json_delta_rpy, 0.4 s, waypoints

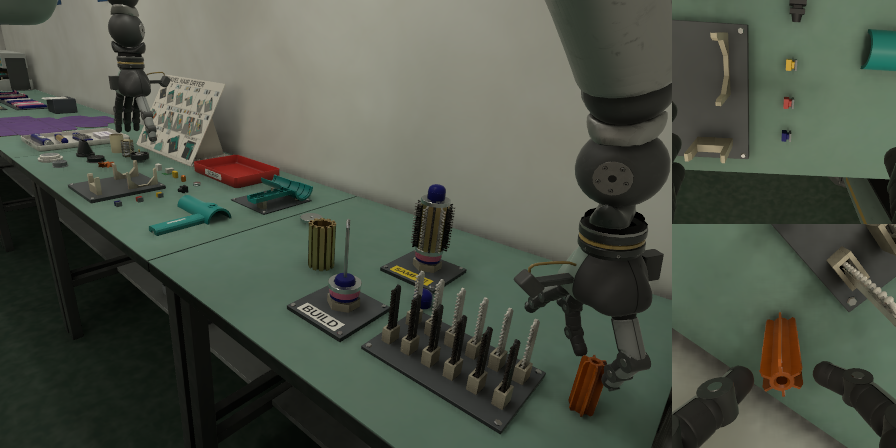R 472 -629 77, 13 -11 -99, 62 78 0, 38, tips 0 -29 145, 23 102 129, 0 26 146, -23 102 129. L 402 436 183, 0 0 -100, 0 -100 0, 126, tips 0 76 145, 23 -74 147, 0 -74 147, -23 -74 147. Base. Camera -48 -697 404, 67 64 -38, 70 -71 4

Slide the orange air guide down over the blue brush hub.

{"right": {"position": {"x": 0.9, "y": -1.4, "z": -5.5}, "rotation": {"roll": -0.1, "pitch": -0.1, "yaw": 0.0}, "grip": 0.19, "thumb": {"thumb_x": 0.0, "thumb_y": 7.5, "thumb_z": 0.0}, "index": {"index_x": 0.0, "index_y": 0.3, "index_z": -0.4}, "middle": {"middle_x": 0.0, "middle_y": -7.7, "middle_z": 0.0}, "ring": {"ring_x": 0.0, "ring_y": 0.3, "ring_z": -0.2}}, "left": {"position": {"x": -0.6, "y": 0.0, "z": 0.2}, "rotation": {"roll": 0.0, "pitch": -0.1, "yaw": 0.0}}, "base": {"forward": 0.0, "left": 0.1, "turn_left": 0.0}}
